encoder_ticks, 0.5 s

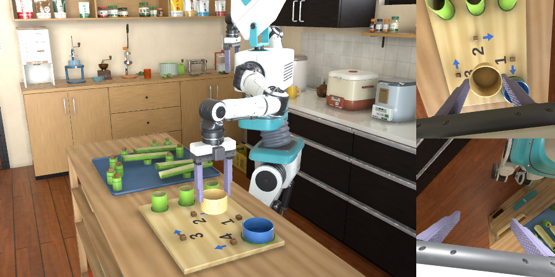R joints 145 63 -106 121 -51 106 -120, 300 -269 374, 0 0 -100, 0 100 0, 128. L joints 102 132 -89 66 -102 96 -106, -37 767 138, 0 0 -100, -64 -77 1, 81. Torso joints 387. Base. Camera -486 1799 656, 39 -87 -29, -91 -41 -1
3701,2763,841,3425,1466,3254,684,128,3209,3545,1033,2795,893,3139,841,81,387,0,0,2048

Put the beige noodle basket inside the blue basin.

3702,2766,841,3427,1466,3255,684,128,3209,3546,1032,2800,892,3139,845,77,387,0,0,2154
